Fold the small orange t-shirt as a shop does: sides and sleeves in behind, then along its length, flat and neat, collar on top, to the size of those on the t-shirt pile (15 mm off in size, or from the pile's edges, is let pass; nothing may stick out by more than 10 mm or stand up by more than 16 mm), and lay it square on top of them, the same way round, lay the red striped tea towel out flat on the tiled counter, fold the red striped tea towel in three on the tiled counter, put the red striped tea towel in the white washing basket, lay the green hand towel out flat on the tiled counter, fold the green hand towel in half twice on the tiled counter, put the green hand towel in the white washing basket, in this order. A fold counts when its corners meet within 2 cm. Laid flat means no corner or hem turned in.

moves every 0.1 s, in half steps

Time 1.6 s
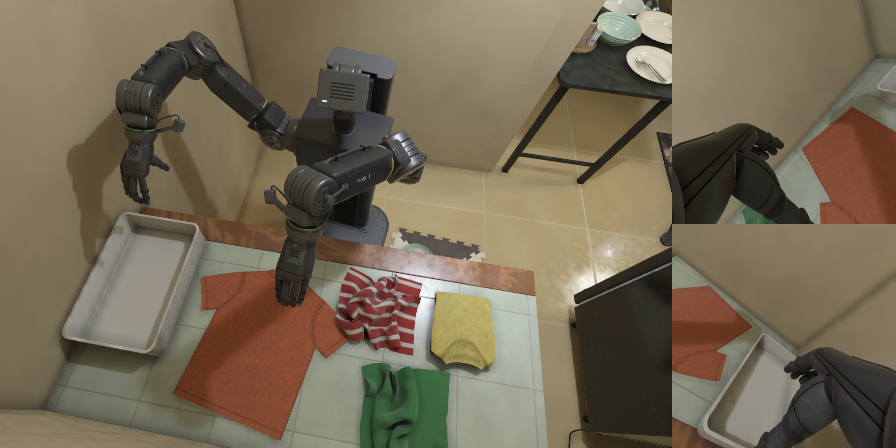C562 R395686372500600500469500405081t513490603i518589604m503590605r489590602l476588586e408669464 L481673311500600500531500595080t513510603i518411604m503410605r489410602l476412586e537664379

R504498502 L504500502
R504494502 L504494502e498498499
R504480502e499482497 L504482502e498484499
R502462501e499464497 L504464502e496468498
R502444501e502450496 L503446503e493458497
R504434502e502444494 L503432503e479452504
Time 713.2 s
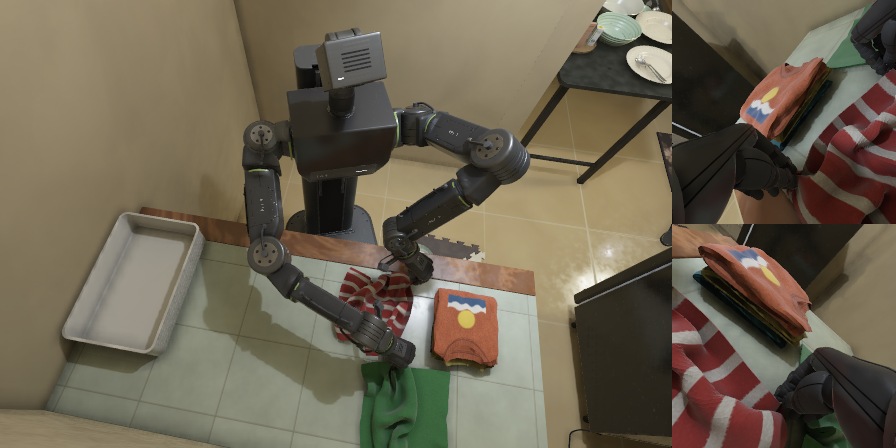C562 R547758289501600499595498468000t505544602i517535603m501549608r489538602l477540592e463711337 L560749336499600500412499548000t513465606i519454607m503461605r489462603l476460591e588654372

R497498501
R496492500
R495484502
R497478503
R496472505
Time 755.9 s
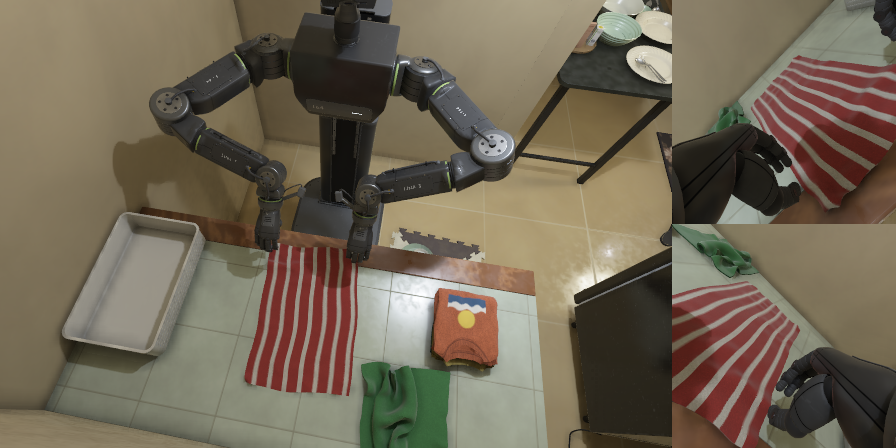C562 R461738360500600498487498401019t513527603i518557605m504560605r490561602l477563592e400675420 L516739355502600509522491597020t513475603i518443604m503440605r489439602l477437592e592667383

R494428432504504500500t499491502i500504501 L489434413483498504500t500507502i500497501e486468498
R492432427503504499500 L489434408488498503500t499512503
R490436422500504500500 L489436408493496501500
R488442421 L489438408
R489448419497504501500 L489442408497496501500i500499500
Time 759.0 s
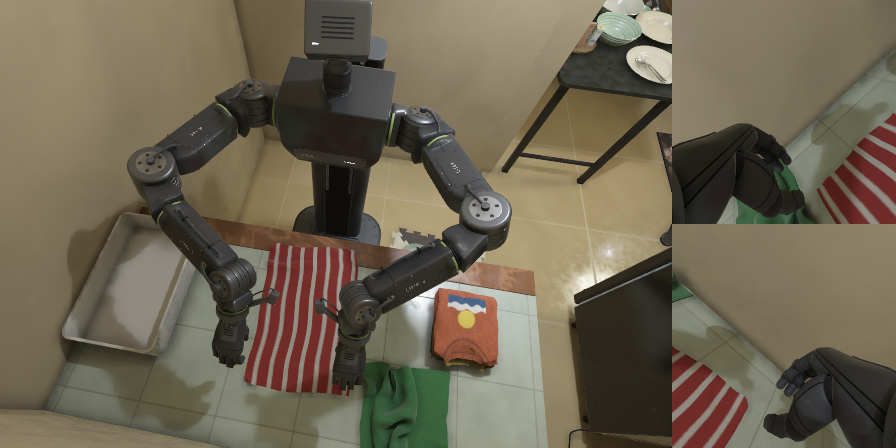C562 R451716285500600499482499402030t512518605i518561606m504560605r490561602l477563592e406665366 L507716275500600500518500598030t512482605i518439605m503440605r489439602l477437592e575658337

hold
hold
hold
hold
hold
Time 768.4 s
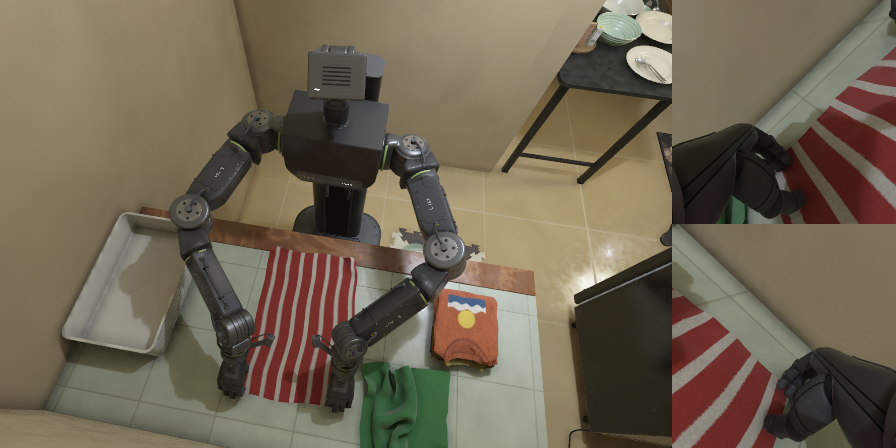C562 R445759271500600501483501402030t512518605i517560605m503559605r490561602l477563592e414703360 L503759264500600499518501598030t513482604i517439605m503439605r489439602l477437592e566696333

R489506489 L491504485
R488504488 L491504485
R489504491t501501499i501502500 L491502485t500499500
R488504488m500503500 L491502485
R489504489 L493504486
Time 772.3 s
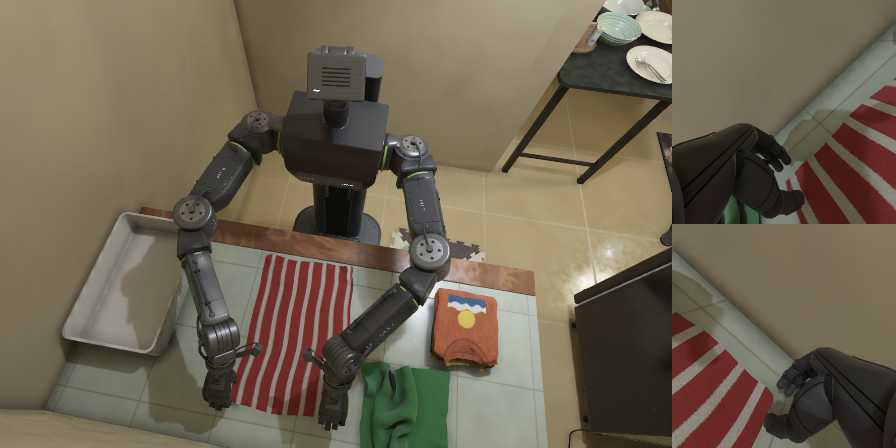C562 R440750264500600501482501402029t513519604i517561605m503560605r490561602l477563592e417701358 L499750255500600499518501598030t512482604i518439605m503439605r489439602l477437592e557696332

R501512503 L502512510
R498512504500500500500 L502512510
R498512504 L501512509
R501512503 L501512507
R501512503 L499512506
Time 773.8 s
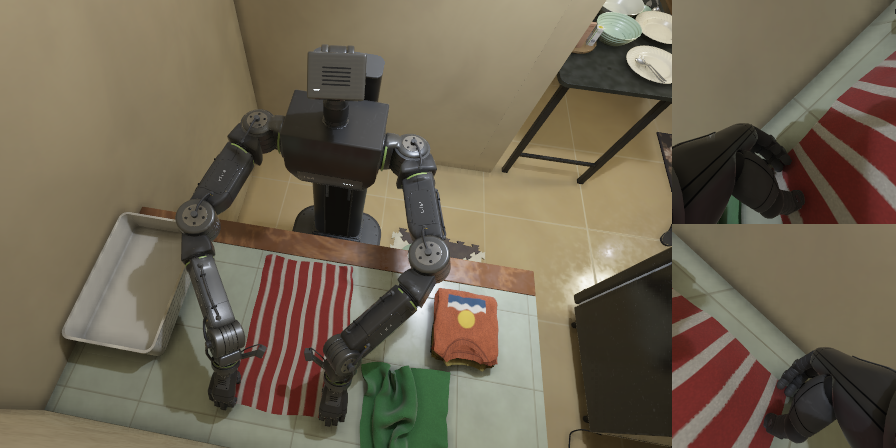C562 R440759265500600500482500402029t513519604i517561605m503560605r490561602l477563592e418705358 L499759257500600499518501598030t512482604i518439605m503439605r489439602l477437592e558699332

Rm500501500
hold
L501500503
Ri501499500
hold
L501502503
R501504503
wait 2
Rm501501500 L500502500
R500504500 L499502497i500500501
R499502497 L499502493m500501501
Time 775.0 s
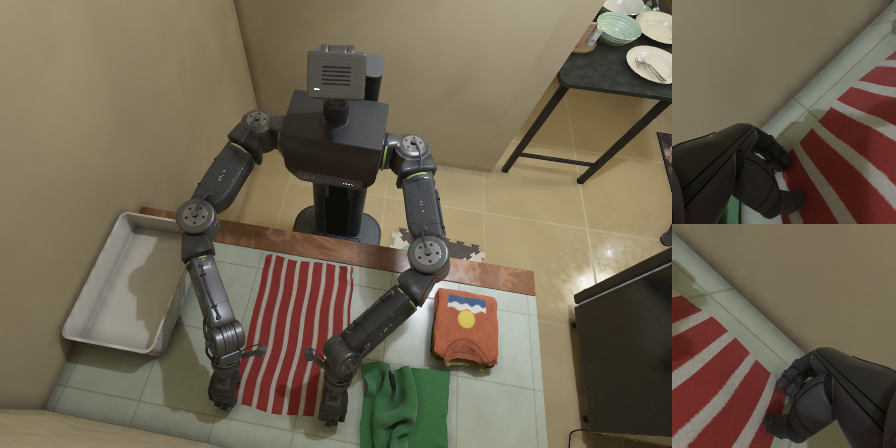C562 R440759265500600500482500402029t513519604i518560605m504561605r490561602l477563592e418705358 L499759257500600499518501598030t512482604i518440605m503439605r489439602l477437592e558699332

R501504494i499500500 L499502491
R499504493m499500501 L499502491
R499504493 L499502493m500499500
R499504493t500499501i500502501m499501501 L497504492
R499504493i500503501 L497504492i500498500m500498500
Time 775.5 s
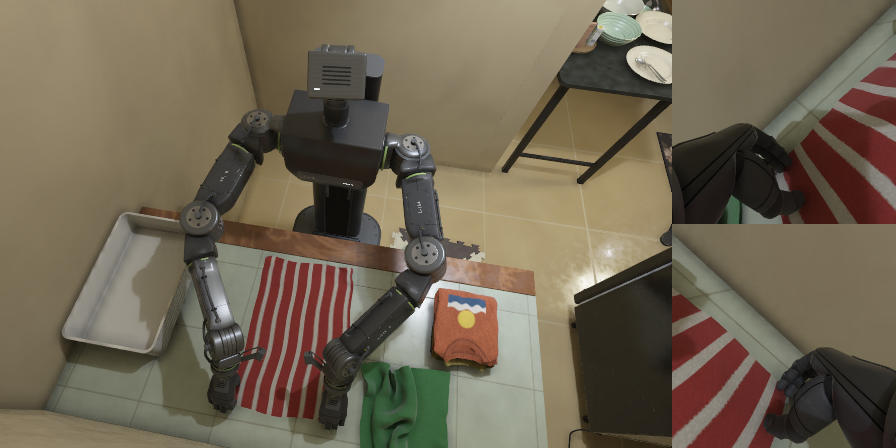C562 R440759263500600500482500402029t513518604i517559605m503559605r490561602l477563592e420706357 L499759255500600499518501598029t512482604i517441606m503440605r489439602l477437592e555700332

R498504495 L499504493
Ri501503500m500502501 L500502496i501497500
Rt500501500
Li500497500
Rm500503501 Li500497500
hold
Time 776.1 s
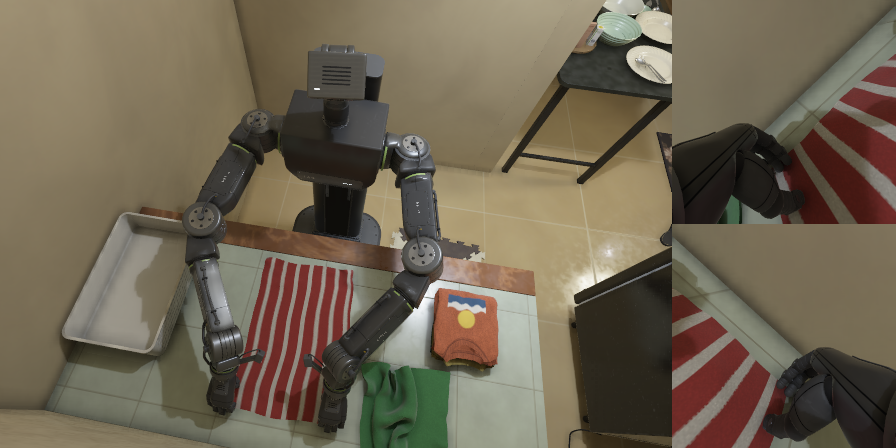C562 R440759262500600500482500402030t513518605i518561605m503560605r490561602l477563592e422706357 L499759254500600499518501598030t513482604i518440605m503440605r489439602l477437592e554700332

R499502502
R499486502t500501499m500503500 L499484502
R501462503 L499462502
R504442517m500501500 L502444516i500501500
R507434540t500499500i500499500m500499500 L507436535
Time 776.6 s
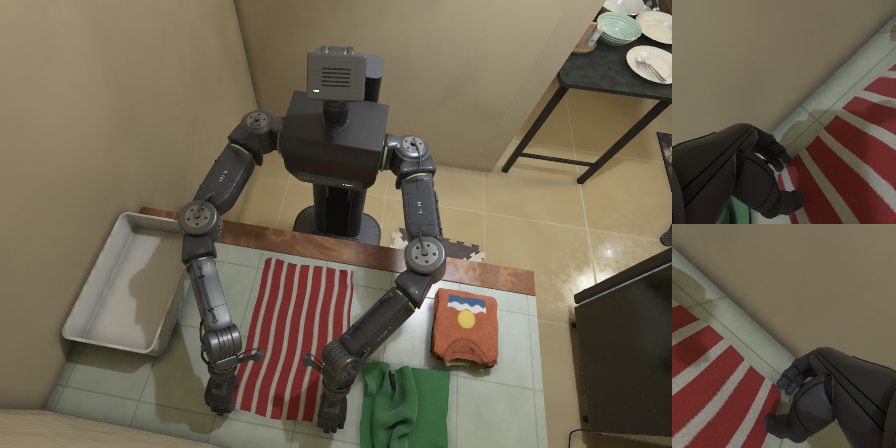C562 R440753263500600501482501402031t513519604i518562605m503563606r490561602l477563592e420703357 L499753254500600499518501598031t513482604i518438605m503439605r489439602l477437592e555698332

R510440567m500498500 L513440562m500501500
R516452590 L516452585502500501500i500501500
R517468603505500498500e428472545 L517466598504500500500e569458517
R517480607e435474544 L519478604507500499500
R518488610510500498500 L518486606510500498500
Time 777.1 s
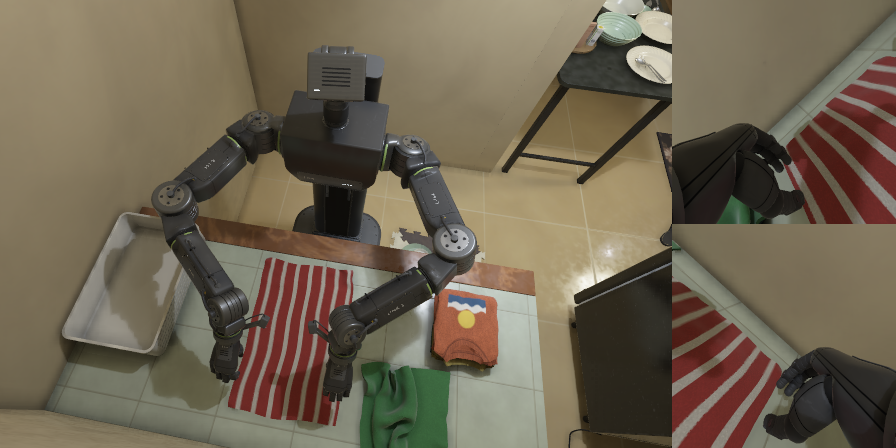C562 R443745281501600501482501402030t513518604i518561605m503561605r490561602l477563592e405697366 L502745272500600500518500598030t513482604i518439605m503440605r489439602l477437592e569689335

R517492612510500498500 L516490605512500498500
R518492610510500498500 L513494606512500498500
R516494609509500499500e461472540 L513494606512500498500
R516494605509500499500e468456539 L512496603510500498500
R513496601509500499500e473452537 L512496599510500498500e527484514
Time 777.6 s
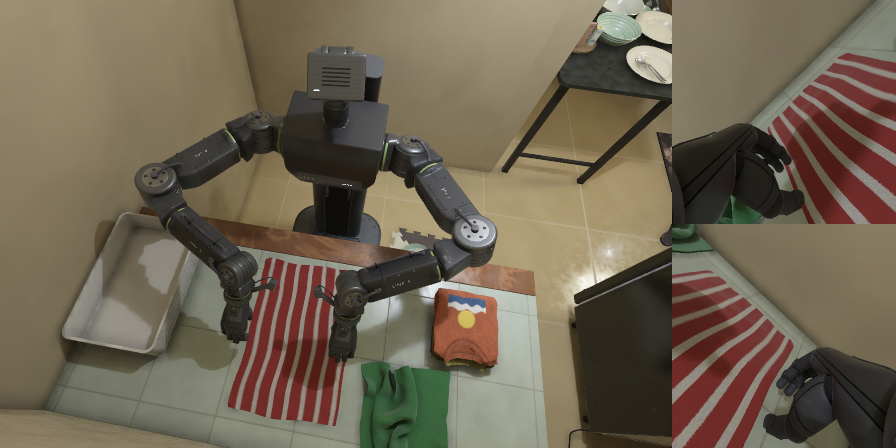C562 R447743304501600506482506402030t513518604i518561605m503561605r490561602l477563592e395692375 L505743294501600507518493598030t513482604i518439605m503440605r489439602l477437592e580685338

R514498595510500498500e479454534 L512496590e520476513
R511498585e483460530 L508498582508500497500e512468514
R508500562507500499500 L507500560e504472511
hold
R501500513
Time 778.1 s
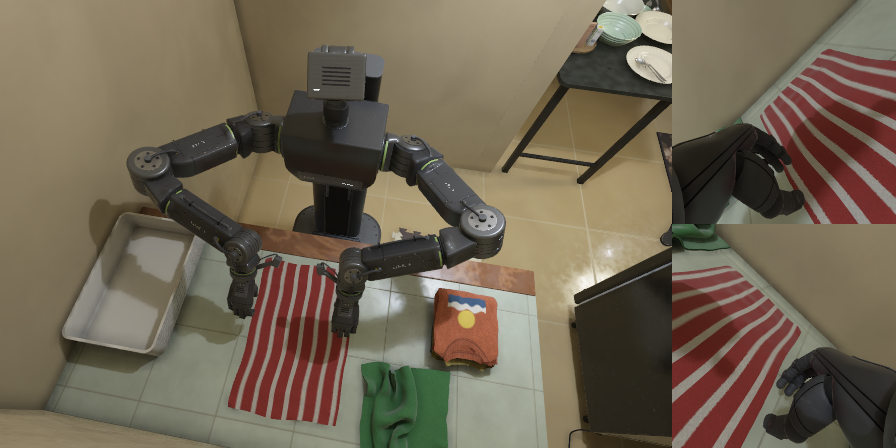C562 R449743317502599510482510402030t513518604i518561605m503561605r490561602l477563592e391685381 L506743307502599510518490598030t513482604i518439605m503440605r489439602l477437592e583680341

L500500504502500501500
hold
hold
B498500500
B489499500
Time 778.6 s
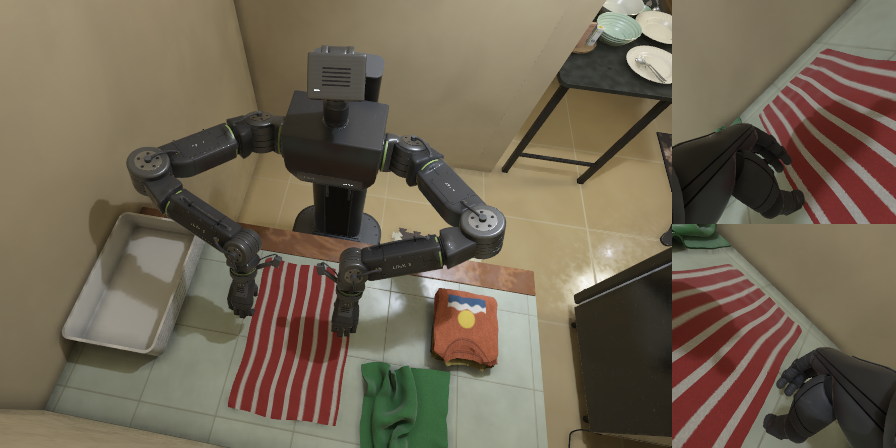C562 R449744318502599511482511402030t513518604i518561605m503561605r490561602l477563592e391685381 L506743307502599511518489598030t513482604i518439605m503440605r489439602l477437592e583680341

B474498500
B460497501
B450496501
B444496501
B443496500
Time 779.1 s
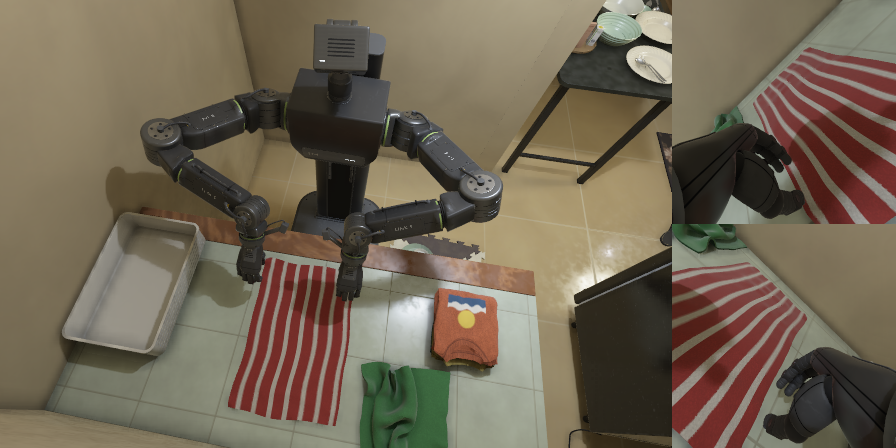C562 R451743340502599510482511402030t513518604i518561605m503561605r490561602l477563592e394684403 L509743330502599510518490598030t513482604i518439605m503440605r489439602l477437592e586680364

B446496500
B454496501
B465497501
B479499500
hold
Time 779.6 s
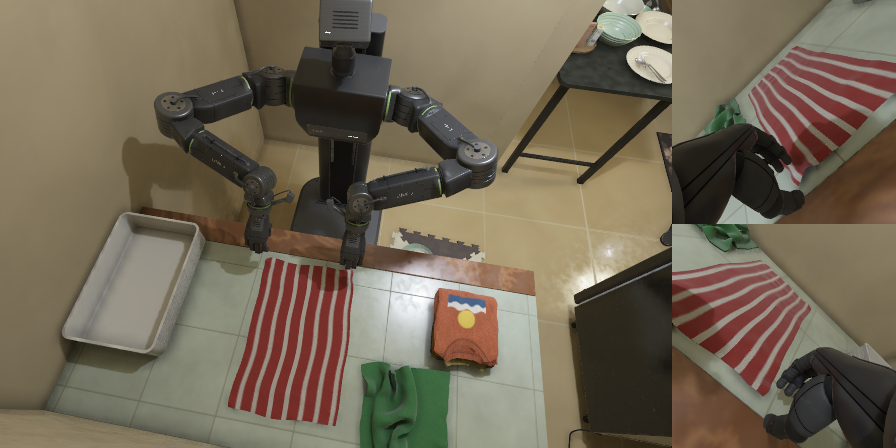C562 R454743363502599510482511402030t513518604i518561605m503561605r490561602l477563592e396685425 L512743352502599510518490598030t513482604i518439605m503440605r489439602l477437592e588680385

hold
hold
L501498503
hold
hold
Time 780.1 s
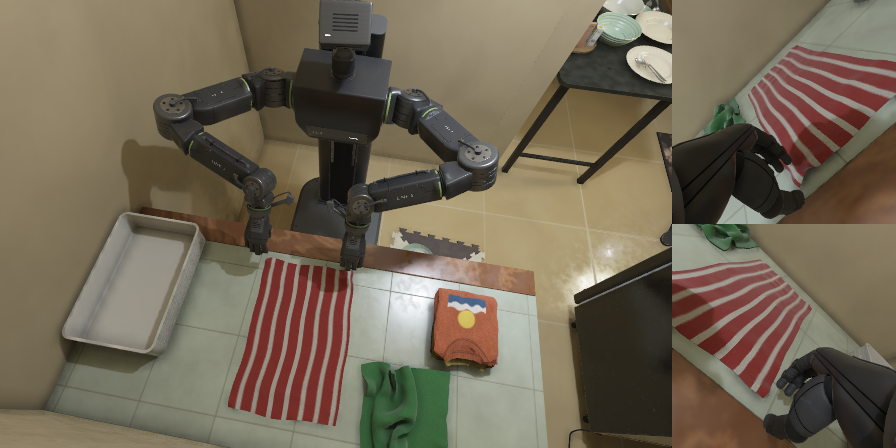C562 R454743361502599511482511402030t513518604i518561605m503561605r490561602l477563592e396685425 L512743351502599511518489598030t513482604i518439605m503440605r489439602l477437592e588680386

hold
hold
hold
hold
R502506501 L499506502
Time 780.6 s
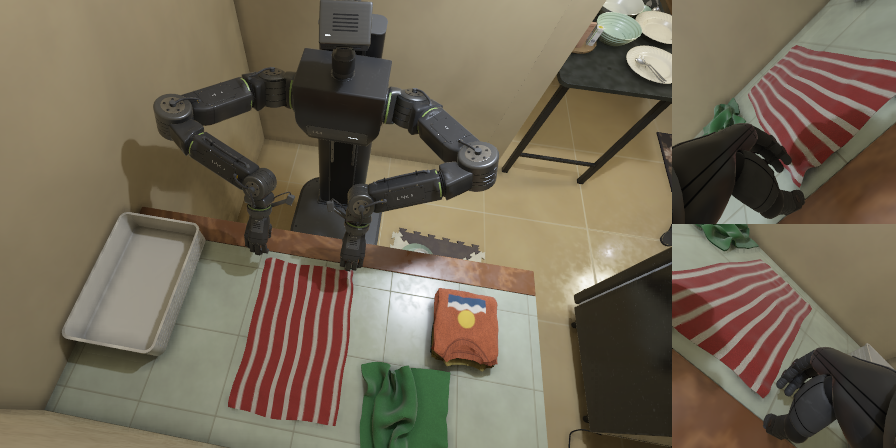C562 R454743361502599511482511402030t513518604i518561605m503561605r490561602l477563592e396685425 L512743351502599511518489598030t513482604i518439605m503440605r489439602l477437592e588680386

R501514498502500501500 L497514501503500499500
R501524494504500500500 L496524498
R501528492 L496528498504500500500
R501528492504500500500 L496530498504500500500
R502528494504500500500 L496530498504500500500
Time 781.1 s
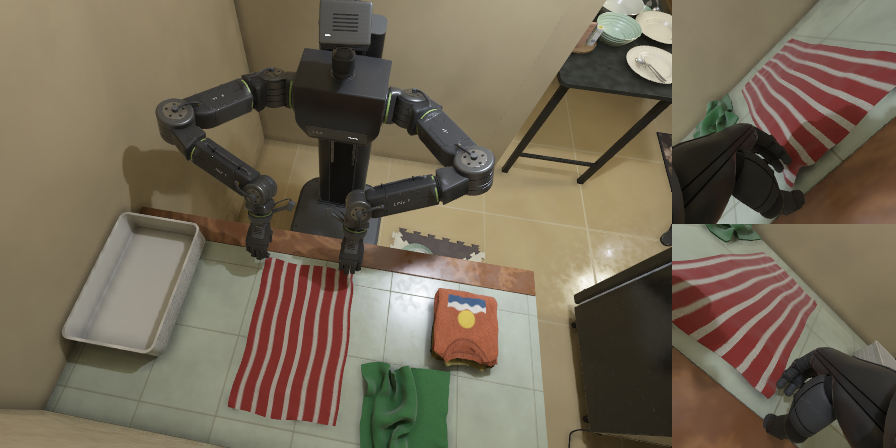C562 R454749360502599514482514403030t513518604i518561605m503561605r490561602l477563592e397687423 L511749351502599514518486597030t513482604i518439605m503440605r489439602l477437592e587682384

R502526494 L496526500
R502522494503500499500 L496524500503502499500
R502516496
hold
hold
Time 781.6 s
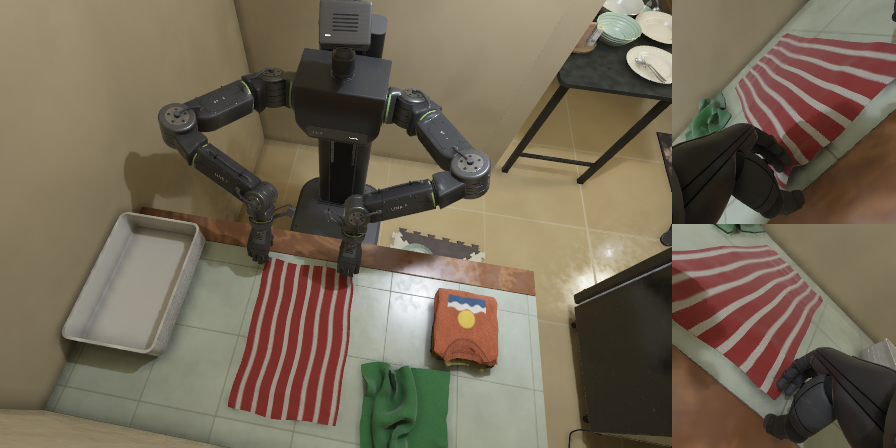C562 R454753359503599515482516403030t513518604i518561605m503561605r490561602l477563592e398689421 L510752350503599515518485597030t513482604i518439605m503440605r489439602l477437592e585685383

hold
L501500503
R499502502 L500504500
R500506500 L500506500
R500508500 L500508500
R501508503 L501510503500498500500
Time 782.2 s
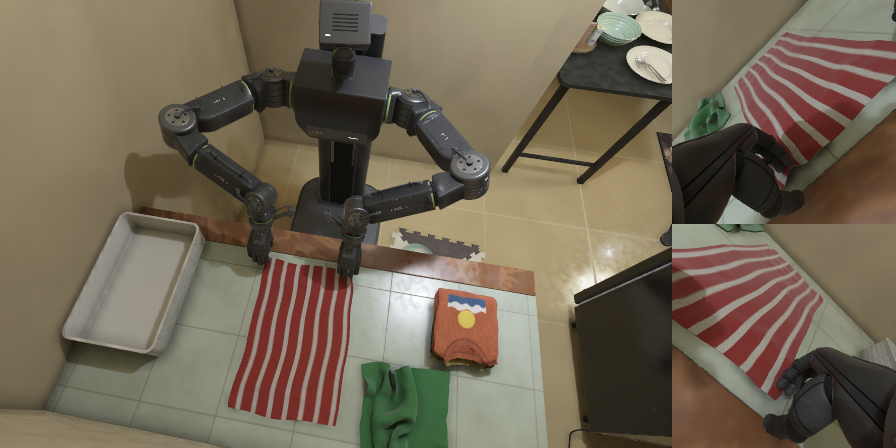C562 R454754358503599515482515403030t513518604i518561605m503561605r490561602l477563592e398690421 L510754350503599515518485597030t513482604i518439605m503440605r489439602l477437592e585685383

R501510503 L501510503
R501510503 L501510503
R501510503 L499510502
R501510503 L500510500
R499510502 L502510501
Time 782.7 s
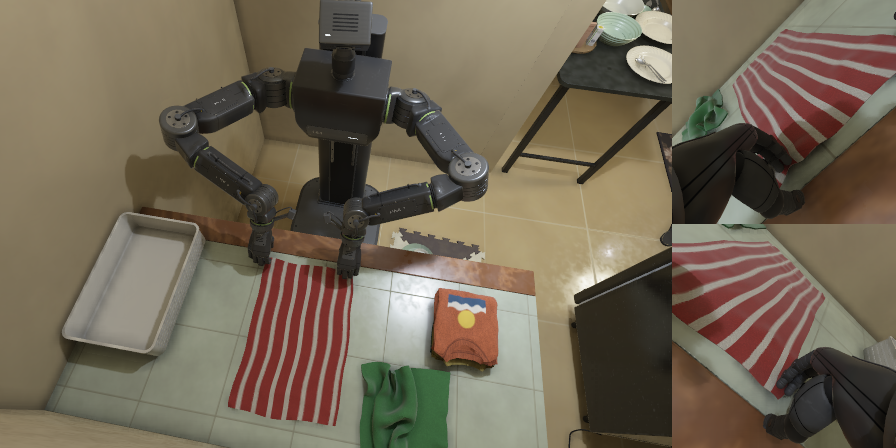C562 R454756359503599515482516403030t513518604i518561605m503561605r490561602l477563592e399691421 L510756350503599515518485597030t513482604i518439605m503440605r489439602l477437592e585687382

R500508500 L502510501
R500508500 L501510503
R502508501 L501510503
R501506503
hold
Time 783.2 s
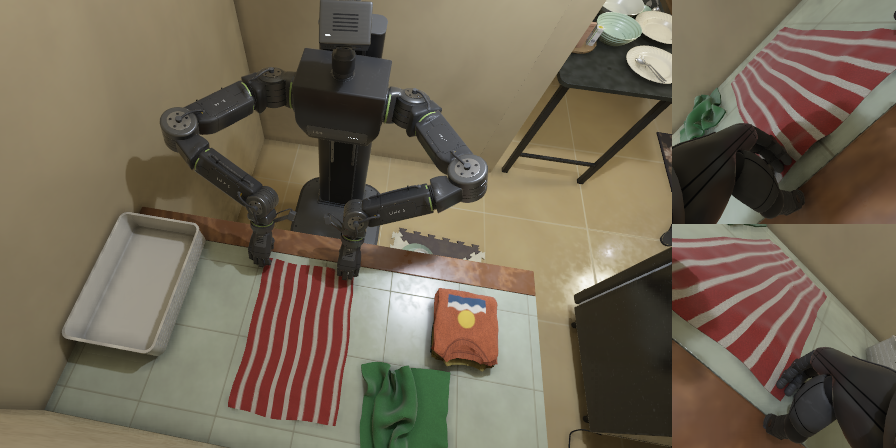C562 R454758358503599515482515403030t513518604i518561605m503561605r490561602l477563592e399692420 L510758350503599515517485597030t513482604i518440605m503440605r489439602l477437592e584688382

R501498503 L501498503m500499500
hold
Ri499500500
hold
Li499500500
hold
L499500502
R501502503 L499502502
R501504503 L501504503i501500500
R500506504i501500500 L501504503
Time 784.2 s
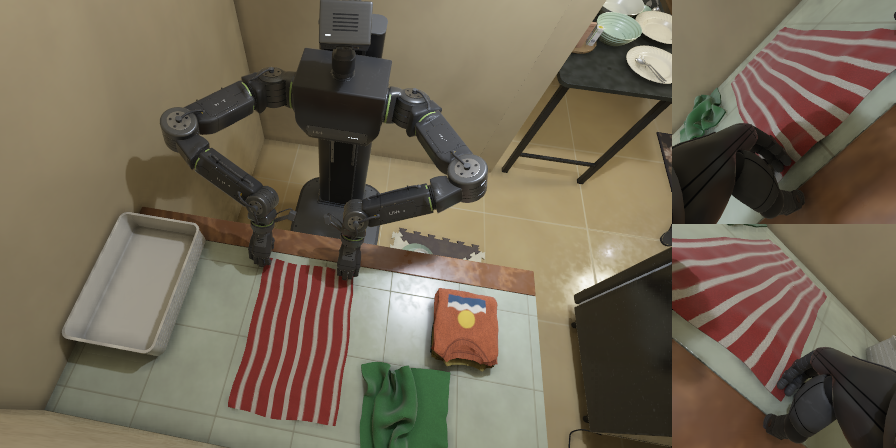C562 R454758359503599515482515403030t513518604i517561605m503561605r490561602l477563592e399692420 L510758350503599515517485597030t513482604i517440605m503439605r489439602l477437592e584688382

R500508504
L501504503502500501500
R499506502
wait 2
Li500499501
Ri500501501 Li500498501
R501504503 L501506503
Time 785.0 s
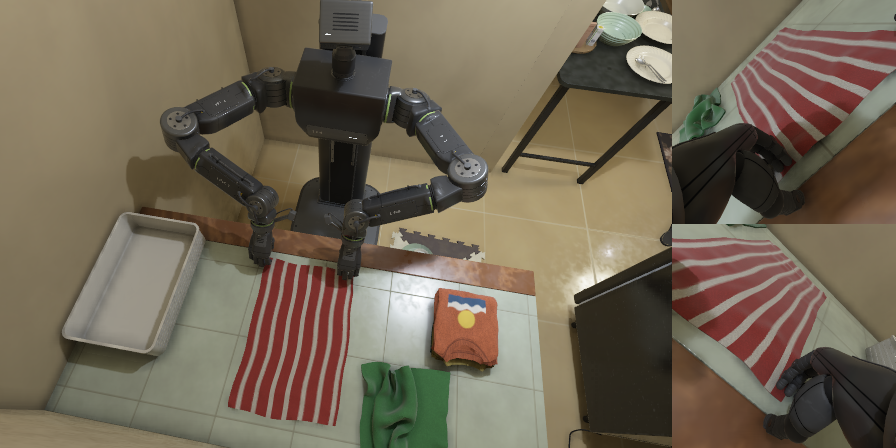C562 R454758359503599514482515403029t513518604i518560605m503560605r490561602l477563592e399692420 L510758350502599515518485597030t513482604i518440605m503439605r489439602l477437592e585688382

Ri500502501
Rm500501500
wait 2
R499496502 L501496503
R499488502 L501488503m500499501
R499478502i500502500 L499478502i500498500
R501472503i500501500 L501472503498500499500m500501500
R501470503495500502500i500499499 L502470501494500499500i500501499m500501499
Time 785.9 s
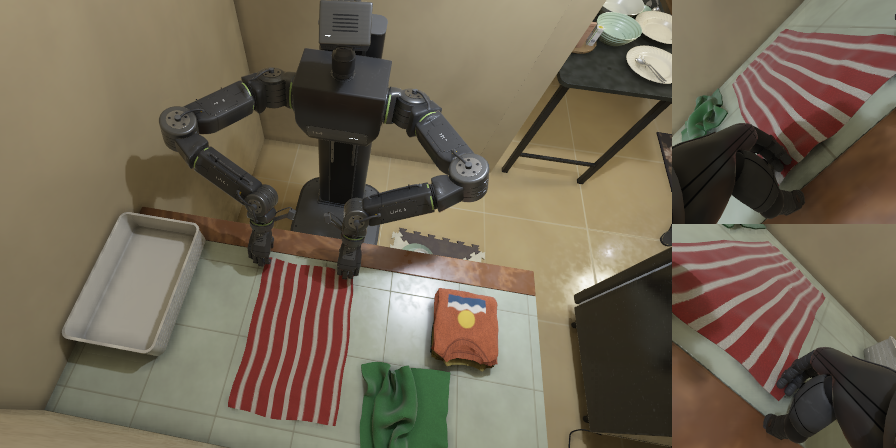C562 R454756359503599515482516403031t513518604i518562606m503561605r490561602l477563592e398691421 L510756350502599516517484597031t513482604i518438606m503439606r489439602l477437592e585687383

R502472501490500502500i500499500 L503474499490500502500i500501500
R504476495488500503500i500499500 L505476493488500502500i500501500
R503478493486500503500 L507478490486500503500
R505482489486500503500 L509482484487500501500
R505484489488500502500 L510484482487500501500
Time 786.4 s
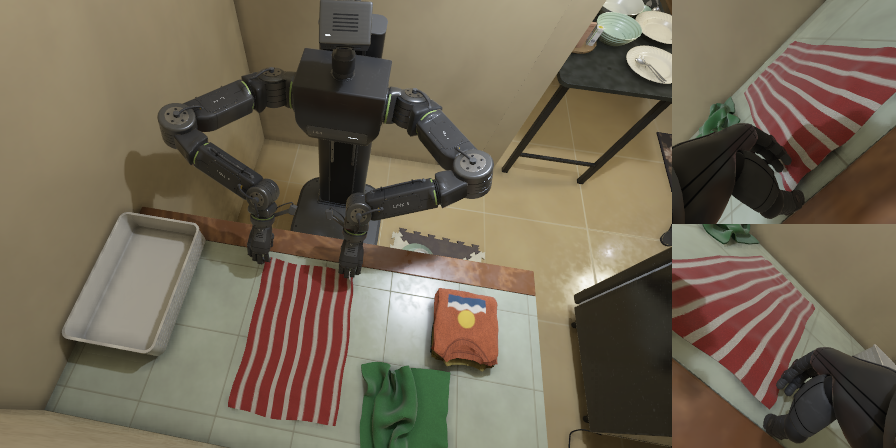C562 R455750357501600507482507402030t513518604i518561606m503561605r490561602l477563592e398689422 L511750348501600507518493598030t513482604i518439605m503440605r489439602l477437592e587685384

R506488487488500502500 L510488482488500502500
R505492489490500502500 L510492482490502502500
R503496493
L504498495496500500500
hold
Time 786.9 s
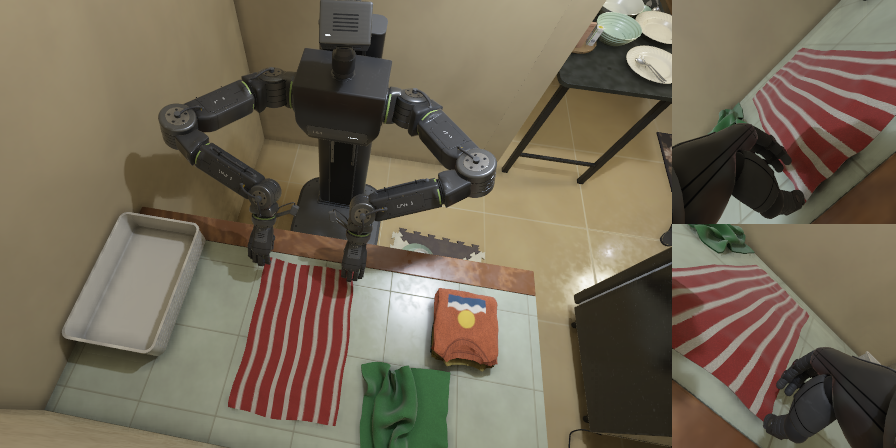C562 R455749355500600501482501402030t513518604i518561606m503561605r490561602l477563592e399689421 L513749345501600501518499598030t513482604i518439605m503440605r489439602l477437592e589685384

hold
hold
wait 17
R501506503498500499500 L502506501
R501514503 L502514501499500502500
R501522503498500499500 L502522501e497508497
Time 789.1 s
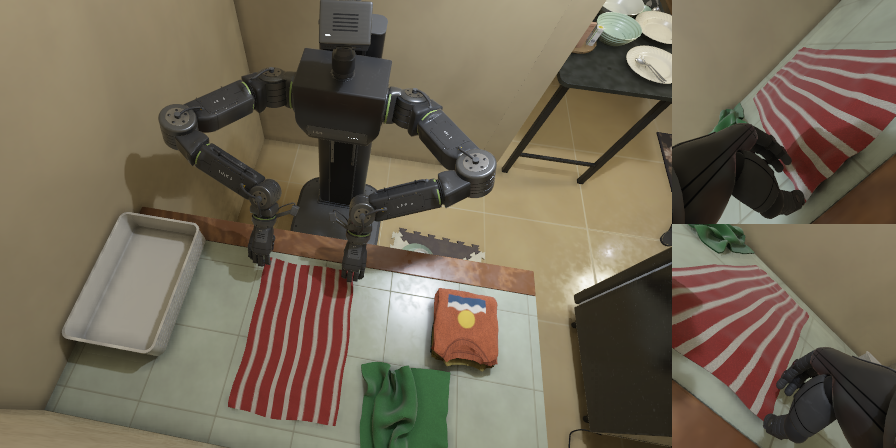C562 R456750355500600501482500402030t513518604i518561606m503561605r490561602l477563592e399690421 L513750344500600500518500598030t513482604i518439605m503440605r489439602l477437592e589686384

R501526503497500501500 L501526503497500501500
R501526503496500500500 L501526503
R500522504 L501524503497500501500
R500514504
hold
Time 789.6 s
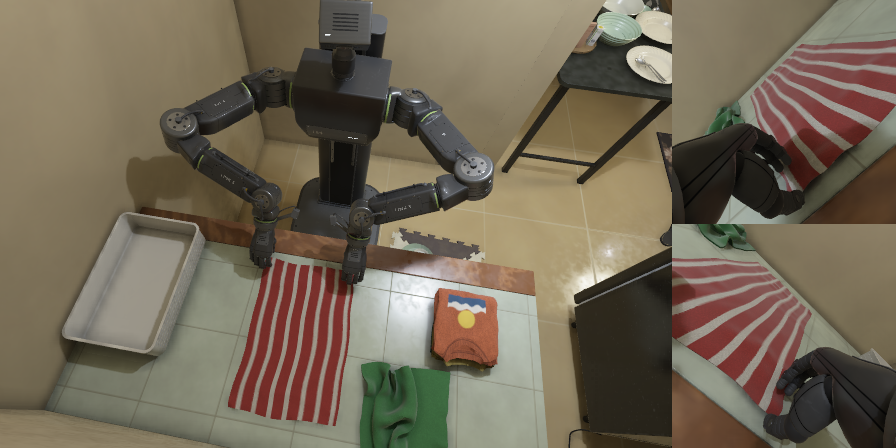C562 R456755355500600499482499402030t513518604i518561606m503561605r490561602l477563592e398693420 L513755344500600499518501598030t513482604i518439605m503440605r489439602l477437592e589688384

R501502503
hold
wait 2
L500502500
R499502502 L500504500
R499506502 L499506502
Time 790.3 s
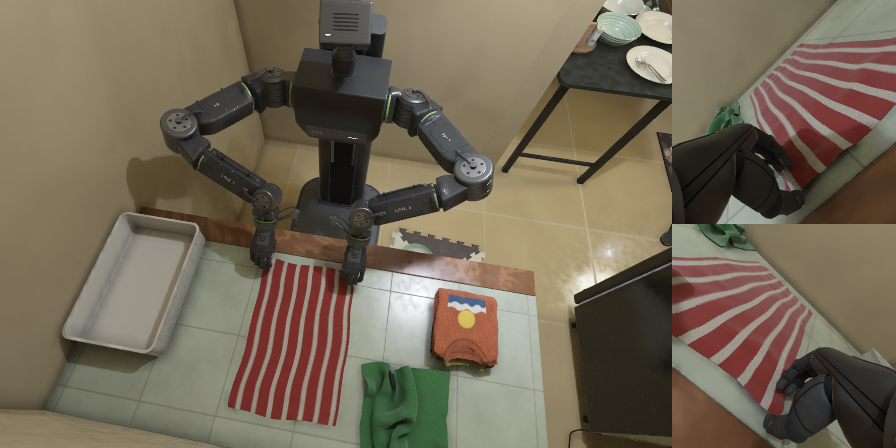C562 R456755355500600499482499402030t513518604i518561606m503561605r490561602l477563592e398693420 L513756344500600499518501598030t513482604i518439605m503440605r489439602l477437592e588688383

R499508502 L499508502
R500508500e507500494 L501508503
R502508501 L501508503
R502508501 L501508503
R501508503 L499508502498502499500
